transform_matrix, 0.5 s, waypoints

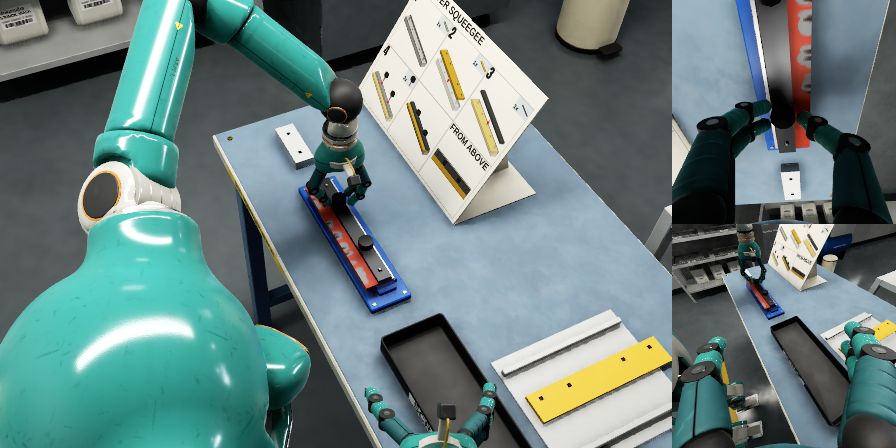R 335 -46 243, 24 86 -45, 96 -26 2, 126, tips 0 -75 146, 12 74 147, -12 74 147. L 335 458 72, -1 1 -100, -100 -7 1, 28, tips 0 23 146, 12 -22 147, -12 -22 147. Base. Camera 114 -440 1120, 15 62 -77, 97 -23 1
right matrix: 0.105 0.965 0.241 0.335 0.440 -0.262 0.859 -0.046 0.892 0.016 -0.452 0.243; gripper: 0.126; thumb: 0.000 -0.075 0.146; index: 0.012 0.074 0.147; middle: -0.012 0.074 0.147
left matrix: 0.070 -0.998 -0.007 0.335 -0.997 -0.070 0.009 0.458 -0.009 0.006 -1.000 0.072; gripper: 0.028; thumb: 0.000 0.023 0.146; index: 0.012 -0.022 0.147; middle: -0.012 -0.022 0.147
base: 0.000 0.000 0.000

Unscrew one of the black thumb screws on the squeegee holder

right matrix: 0.105 0.965 0.241 0.335 0.440 -0.263 0.859 -0.046 0.892 0.016 -0.452 0.243
left matrix: 0.071 -0.997 -0.009 0.335 -0.997 -0.072 0.008 0.457 -0.009 0.009 -1.000 0.072; gripper: 0.017; thumb: 0.000 0.017 0.146; index: 0.012 -0.016 0.147; middle: -0.012 -0.017 0.147
